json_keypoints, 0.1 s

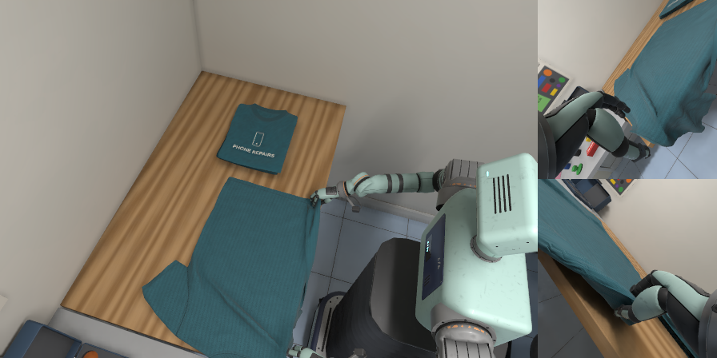R 389 -285 833, 33 9 -94, 91 24 34, 0, tips 13 29 105, 18 41 105, 4 41 106. L 307 277 941, 10 1 -99, -97 23 -10, 61, tips 13 -2 104, 18 -76 105, 4 -76 105. Base. Camera 412 463 2061, 12 -54 -83, -96 -29 5
{"right": {"points": [348.7, -295.6, 945.7, 379.4, -287.7, 829.5, 397.6, -282.8, 836.3], "thumb": [13.1, 29.1, 105.4], "index": [17.8, 40.9, 105.1], "middle": [3.6, 41.1, 106.0]}, "left": {"points": [294.8, 276.1, 1060.6, 267.9, 286.7, 937.3, 346.6, 267.9, 945.3], "thumb": [12.7, -2.2, 104.2], "index": [18.1, -76.2, 105.4], "middle": [3.6, -76.0, 105.2]}, "base": [0.0, 0.0, 0.000]}

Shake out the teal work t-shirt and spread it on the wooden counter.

{"right": {"points": [338.0, -301.6, 945.4, 368.6, -293.7, 829.2, 386.7, -288.9, 836.1], "thumb": [18.6, 68.9, 82.8], "index": [14.4, 15.8, 90.7], "middle": [5.2, 26.5, 97.4]}, "left": {"points": [294.3, 276.0, 1060.6, 267.2, 286.7, 937.2, 346.4, 267.8, 945.3], "thumb": [12.7, -1.9, 104.2], "index": [18.0, -75.6, 105.4], "middle": [3.6, -75.3, 105.2]}, "base": [0.0, -0.2, 0.000]}
